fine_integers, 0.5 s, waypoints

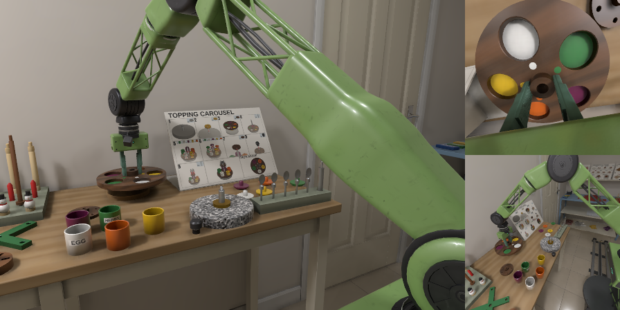R 943 248 72, 0 0 -100, -1 100 0, 39. Base. Camera -96 443 376, 85 -47 -23, -49 -87 0
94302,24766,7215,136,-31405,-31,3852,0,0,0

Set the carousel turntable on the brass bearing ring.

84089,18344,11012,-1331,-31354,-29,2886,6,-2,5
